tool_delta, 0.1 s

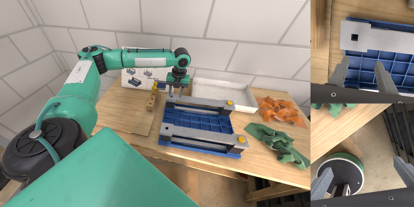R 604 374 75, 0 100 0, 78 0 -63, 110. L 113 452 512, -1 100 0, 97 1 -24, 46. Base. Head 39 46. Camera 1420, 0 72 70, 100 0 0

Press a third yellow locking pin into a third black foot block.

R500500501500500500500 L526454502500499500500 B500500500
